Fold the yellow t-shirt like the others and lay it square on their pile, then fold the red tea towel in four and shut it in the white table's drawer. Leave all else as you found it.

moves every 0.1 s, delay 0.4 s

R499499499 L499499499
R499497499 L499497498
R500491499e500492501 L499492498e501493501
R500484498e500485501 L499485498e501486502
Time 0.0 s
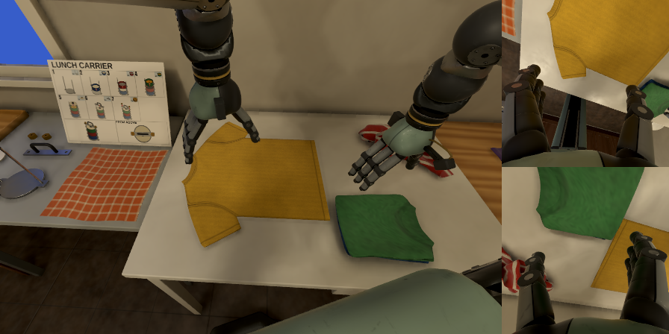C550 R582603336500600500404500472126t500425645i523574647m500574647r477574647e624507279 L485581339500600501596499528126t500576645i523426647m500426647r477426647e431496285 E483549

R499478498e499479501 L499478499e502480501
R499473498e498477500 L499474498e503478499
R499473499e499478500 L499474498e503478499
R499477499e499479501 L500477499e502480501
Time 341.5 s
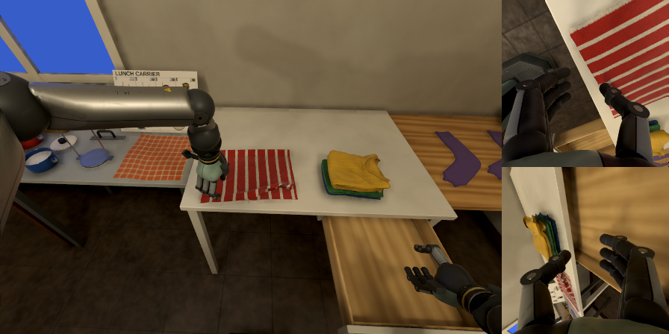C547 R614656309502568573499573432045t500468645i523530647m500531647r477530646e587619184 L474639363502599514549487586044t500532645i523470647m500470647r477470647e412542319 E502547

R486495518492506504500 L513503503498507501500
R481493515490509505500e534491545 L512503503497508501500
R477492514489510506500e542481553 L513503503497508500500
R476493512490510506500e543473555 L512504504497506500500
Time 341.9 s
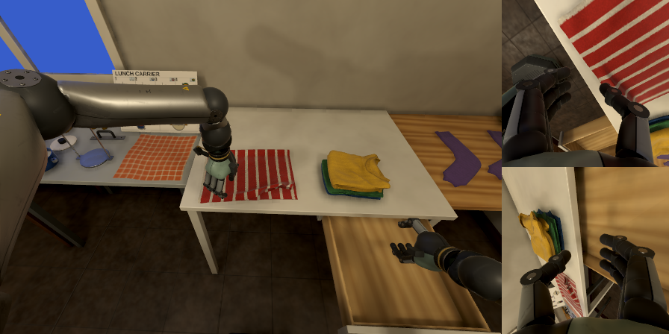C547 R610655325501574568498568426045t500468645i523530647m500531647r477530646e600623202 L480641365502600509559492581044t500532645i523470647m500470647r477470647e420543321 E502547

R475493511491510505500e543464556 L510503503498505501500
R475493509491509505500e542452556 L509502502498505501500
R479494505492507505500e534450549 L507501501499505500500
R481496504493506505500e524455543 L505502500499504500500
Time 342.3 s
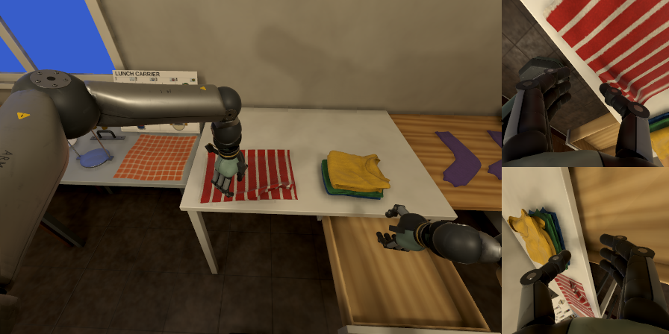C547 R602652332504583556483556419045t500468645i523530647m500531647r477530646e613619221 L486642367501600505567496574044t500532645i523470647m500470647r477470647e428544323 E502547

R480496503494506505500e514462540 L504501500499503500500
R481496503494506504500e508465538 L505500501499503500500
R480497503494506504500e503468537 L505501501499504500500
R480497503494506504500e499471536 L505502501500503500500
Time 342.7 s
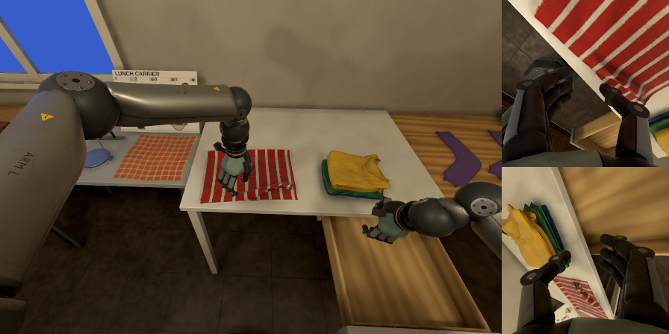C547 R592650335506589545470545416045t500468645i523530647m500531647r477530646e630600243 L490644368500600502573499568044t500532645i523470647m500470647r477470647e435545323 E502547

R480496503494505504500e496476533 L505501500500503500500
R478496503493505504500e492476535 L504501500500504500500
R472496503492507505500e487474540 L506502501500505500500
R468496504491509505500e483474542 L507503502500505500500
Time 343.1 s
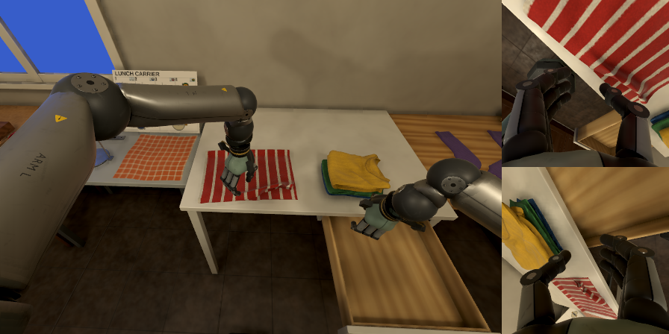C547 R585649337505593537460536416045t500468645i523530647m500531647r477530646e635585260 L493645368500600500576500565044t500532645i523470647m500470647r477470647e439546323 E502547

R467497503490511505500e479480540 L508503502500506500500
R466497502490512505500e477485536 L509504501500506500500
R465499498492514504500e476487533 L510504501500506500500
R466500494494515503500e475487530 L509504502500506500500
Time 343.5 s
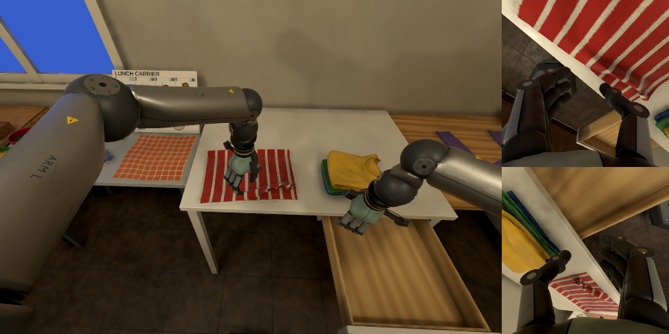C547 R575647339503596527450525417045t500468645i523530647m500531647r477530646e632573275 L496646369500600500580500560044t500532645i523470647m500470647r477470647e443546323 E502547

R466502490495515502500e477486526 L508504501500507500500
R465503488495515502500e475487525 L509504501500507500500
R465504484495515502500e475487523 L508505502500506500500
R465504482495515502500e473488522 L508505502500506500500
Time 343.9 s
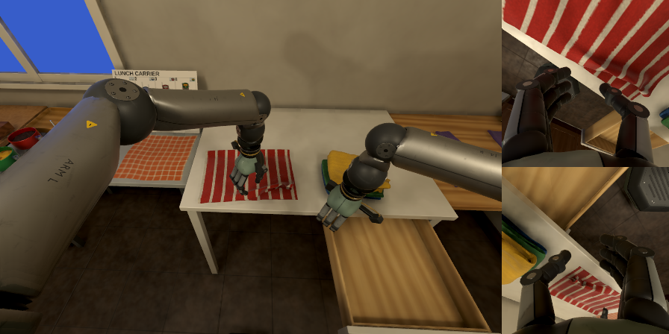C547 R561647339501599514433512427045t500468645i523530647m500531647r477530646e623565290 L500648370499600499585501552044t500532645i523470647m500470647r477470647e449547323 E502547

R465505480495515502500e473489520 L508505501500506500500
R466506479495514502500e472489519 L507505501500506500500
R471506480495512502500e476491515 L506504501501505500500
R476505482496510502500e481493511 L505503500501504500500
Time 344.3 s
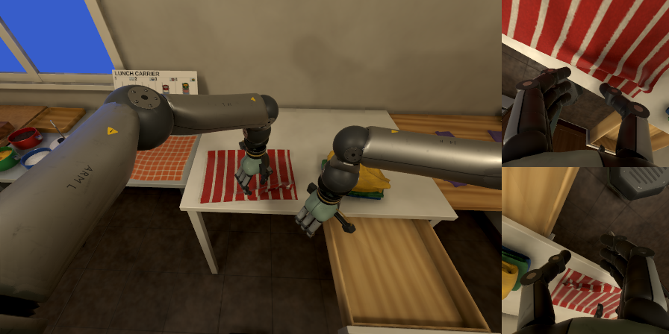C547 R546649333501600508418505444045t500468645i523530647m500531647r477530646e612559301 L505650372499600499590501543044t500532645i523470647m500470647r477470647e456549322 E502547

R483503488498507501500e486496508 L503500500500503500500
R489502491499505500500 L501501499500502500500
R495500495
R498499498
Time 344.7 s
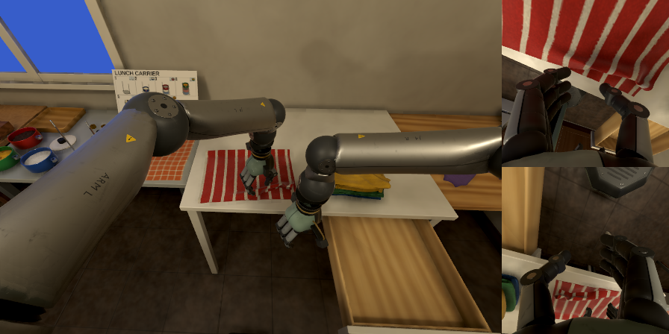C547 R533652325500600501408500461045t500468645i523530647m500531647r477530646e601555309 L508653373499600499593501536044t500532645i523470647m500470647r477470647e462552321 E502547

L499499498
hold
hold
hold
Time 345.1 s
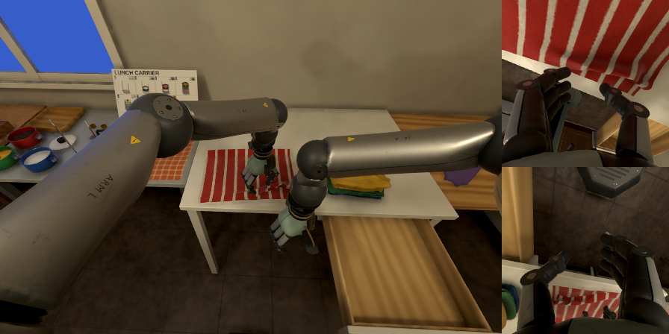C547 R530652322499600500406499467045t500468645i523530647m500531647r477530646e597553311 L509652373499600499594502533044t500532645i523470647m500470647r477470647e464552320 E502547

hold
L498499498
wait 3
L499499498 B501501500
B502506498
B504514494
B507522491
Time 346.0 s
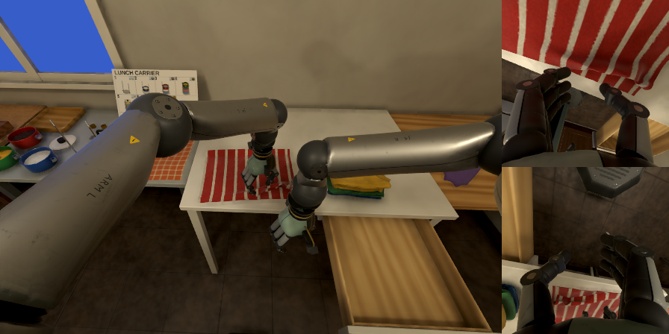C547 R530652322499600500406499467045t500468645i523530647m500531647r477530646e597553311 L509652373499600499594502533044t500532645i523470647m500470647r477470647e464552320 E502547

R496499500499500500500 B511529488
B513535486
R499500500500500500500 B515542483
B517547480
